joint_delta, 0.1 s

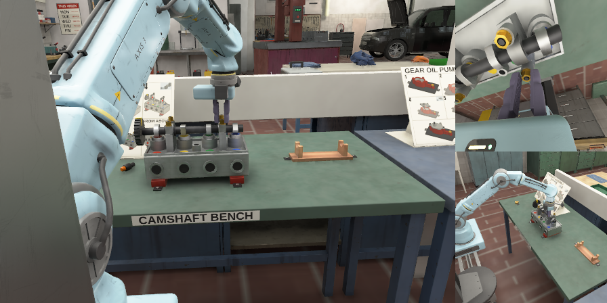R joints 14 47 -8 67 -16 78 147, 662 -200 176, 0 0 -100, -20 -98 0, 15. Torso joints 504. Base. Camera -208 -170 395, 94 -4 -34, -5 -100 -2

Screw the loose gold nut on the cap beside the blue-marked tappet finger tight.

R503501501499502499498512 B500500500
